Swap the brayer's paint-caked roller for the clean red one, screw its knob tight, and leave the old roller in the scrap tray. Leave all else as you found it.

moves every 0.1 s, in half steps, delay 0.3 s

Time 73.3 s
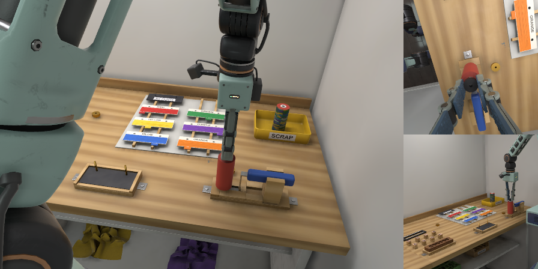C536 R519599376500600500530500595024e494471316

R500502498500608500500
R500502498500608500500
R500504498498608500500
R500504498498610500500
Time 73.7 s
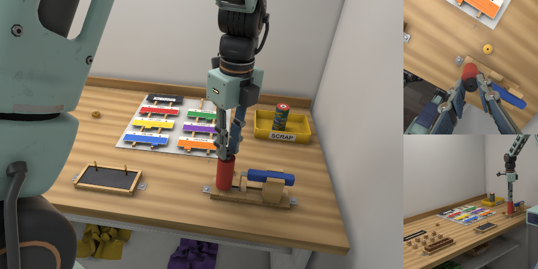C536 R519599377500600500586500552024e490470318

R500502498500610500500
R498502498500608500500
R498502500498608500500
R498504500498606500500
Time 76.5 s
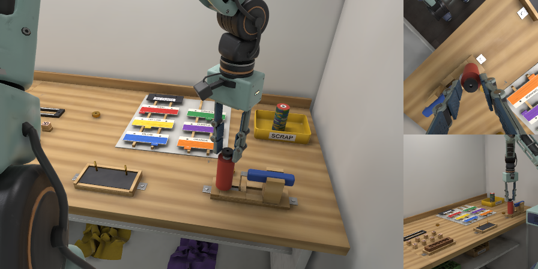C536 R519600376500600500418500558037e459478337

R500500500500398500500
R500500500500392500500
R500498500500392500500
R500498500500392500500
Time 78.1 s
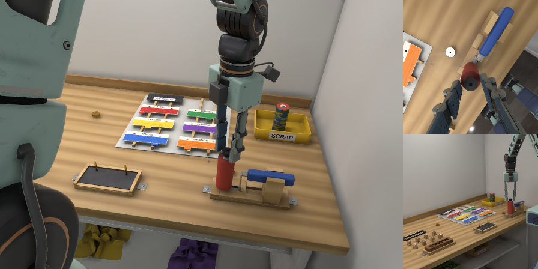C536 R519600376500600500574500433037e482470323

R500500500500392500500
R500500500500392500500
R500500500500392500500
R500500500500392500500
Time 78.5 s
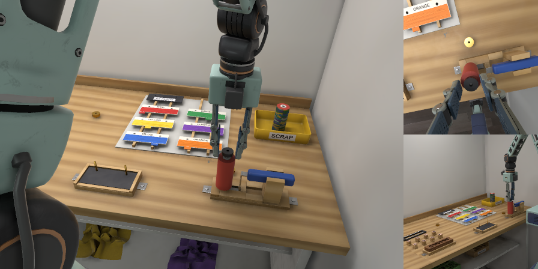C536 R519600376500600500600500509037e488470320

R500500500500392500500
R500500500500394500500
R500500500500390500500
R500500500500392500500
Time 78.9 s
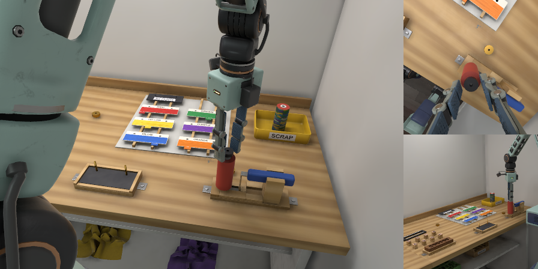C536 R519600376500600500561500579037e493471317

R500500500500392500500
R500500500500392500500
R500500500500394500500
R500500500500404500500
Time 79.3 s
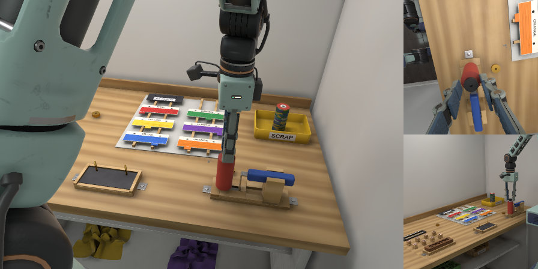C536 R519600376500600500483500599037e499472314

R500500500500420500500
R500500500500454500500
R500500500500484500500
hold
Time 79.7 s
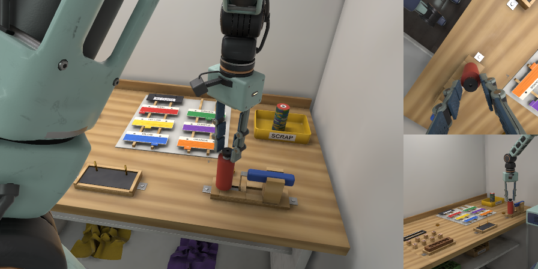C536 R519600376500600500420500560037e504473311

R498500500500500500477
hold
hold
hold
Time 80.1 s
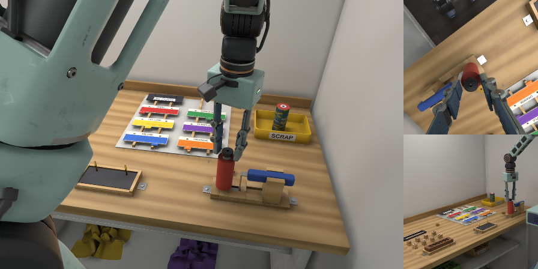C536 R519600376500600500412500548037e505474310

hold
hold
R500500500500506500500
R500500500500534500500
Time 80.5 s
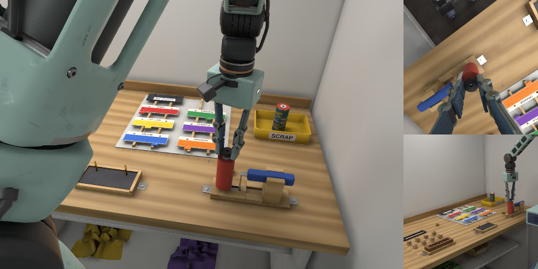C536 R519600376500600500412500548025e505474310

R500500500500568500500
R500500500500592500500
R500500500500602500500
R500500500500608500500
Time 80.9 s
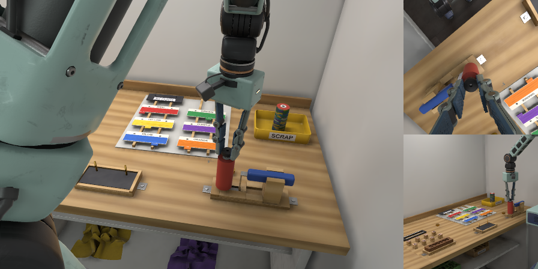C536 R519600376500600500418500557024e504473311

R500500500500608500500
R500500500500608500500
R500500500500608500500
R500500500498608500500
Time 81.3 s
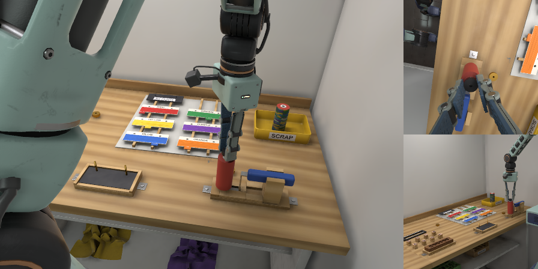C536 R519600376500600500489500599024e497471315

R500500500498606500500
R500500500500608500500
R500500498500610500500
R500500498500610500500
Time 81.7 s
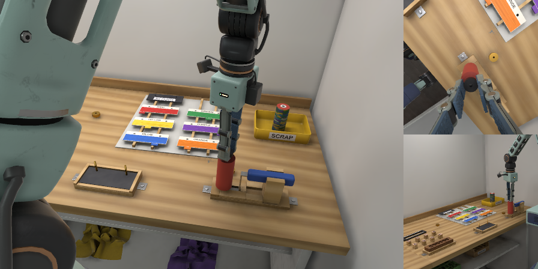C536 R519600377500600500566500576024e491471318

R500500500500606500500
R500500500500606502500
R500502500500610502500
R498502500500610500500
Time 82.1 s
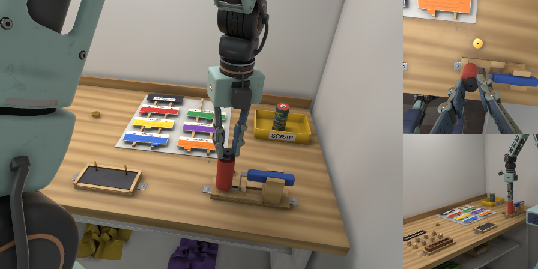C536 R519600376501600500600499503024e486470321

R498502500500606500500
R498502500500608502500
R498502500500606502500
R498502500500608500500
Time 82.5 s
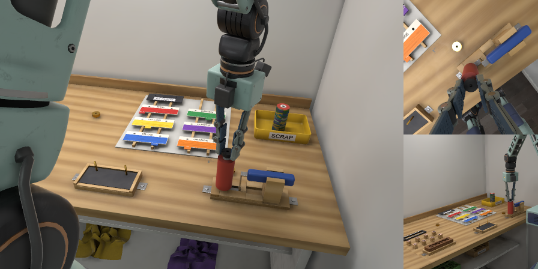C536 R519600376501600500569500428024e480470324

R498502500500608500500
R500502500500610500500
R500502500500608500500
R500502500500606500500
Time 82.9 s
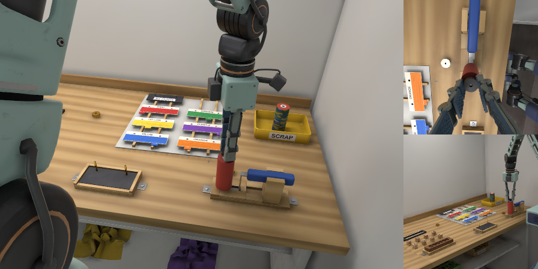C536 R519600376501600500495500400024e475472327

R500502500500610500500
R500502500500608500500
R498502500500608500500
R498502500500608500500
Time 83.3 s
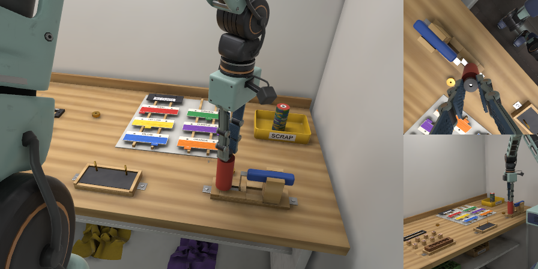C536 R519600376500600500430500429024e470473330

R500502500500606500500
R500502500500596500500
R500502500500580500500
R500502500500548500500
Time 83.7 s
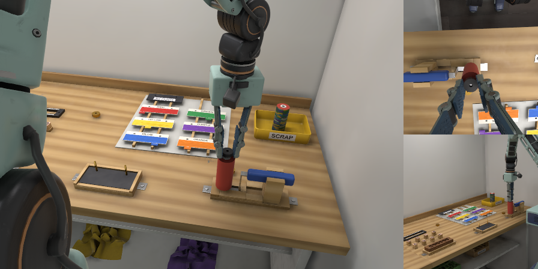C536 R519600376500600500401500514024e462476336

hold
hold
R500502500500500500512
hold
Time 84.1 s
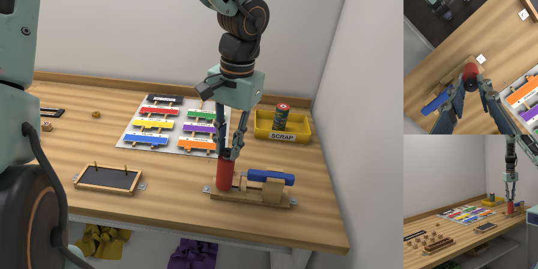C536 R519600376500600500419500558024e459478338

hold
hold
R500500500500494500500
R500500500500466500500
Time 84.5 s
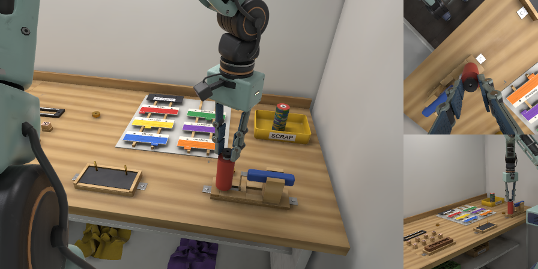C536 R519600376500600500419500558037e459478338

R500498500500432500500
R502498500500408500500
R500500500500398500500
R500500500500392500500
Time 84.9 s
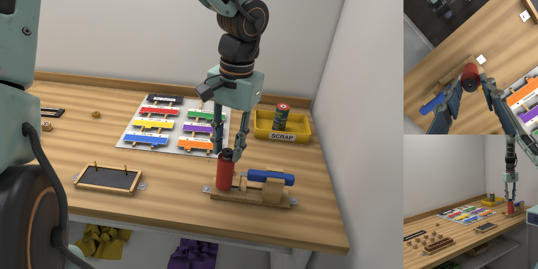C536 R519600376500600500410500543037e461477336

R500500500500394500500
R500500500500390500500
R500500500500392500500
R500500500500392500500
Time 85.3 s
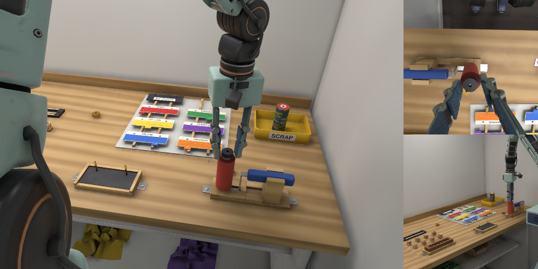C536 R519600376500600500406500467037e468474332

R500500500500394500500
R500498500500394500500
R500500500500392500500
R500500500500392500500
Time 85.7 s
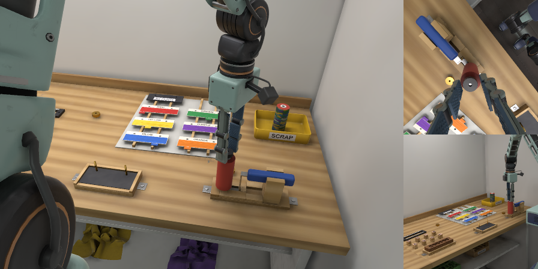C536 R519600376500600500461500408037e474472328

R500500500500394500500
R500500500500392500500
R500500500500392500500
R500500500500392500500
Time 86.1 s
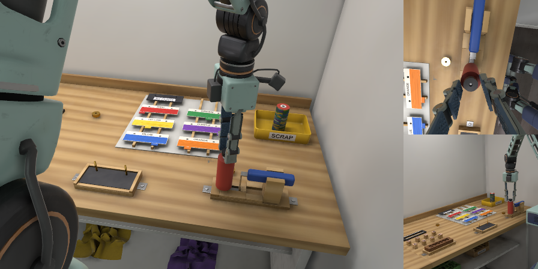C536 R519600376500600500541500409037e479471325

R500500500500392500500
R500500500498394500500
R500500500498392500500
R500500500500394500500
